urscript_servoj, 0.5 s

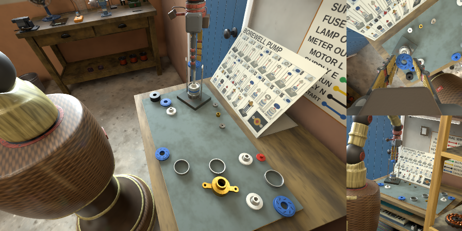R joints 8 19 24 86 0 51 42, 635 -87 219, 0 0 -100, -77 -64 0, 52. Torso joints 299. Base. Camera 218 -561 555, 36 59 -72, 81 -58 -8
servoj([0.1459, 0.3332, 0.4179, 1.4997, 0.0048, 0.8823, 0.7296])
rq_move(155)
set_torso([0.299])
set_base([0.000, 0.000, 0.0000])

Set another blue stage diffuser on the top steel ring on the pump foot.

servoj([0.1425, 0.3801, 0.4614, 1.5027, -0.0026, 0.7850, 0.7466])
rq_move(162)
